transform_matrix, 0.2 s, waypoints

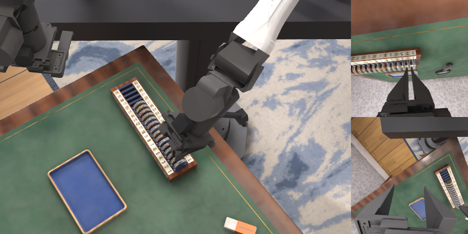R 293 -367 154, -2 -1 -100, 12 99 -1, 75. L 476 -104 47, 34 -57 -74, 86 51 0, 8. Camera 848 -146 858, -49 4 -87, 3 100 3
right matrix: -0.993 0.120 -0.019 0.293 0.120 0.993 -0.005 -0.367 0.018 -0.008 -1.000 0.154; gripper: 0.075
left matrix: -0.377 0.860 0.344 0.476 0.642 0.511 -0.572 -0.104 -0.668 0.005 -0.744 0.047; gripper: 0.008

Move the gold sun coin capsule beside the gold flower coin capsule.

right matrix: -0.993 0.119 -0.019 0.293 0.119 0.993 -0.005 -0.367 0.018 -0.008 -1.000 0.154
left matrix: -0.376 0.862 0.341 0.476 0.646 0.508 -0.570 -0.104 -0.665 0.006 -0.747 0.044; gripper: 0.000
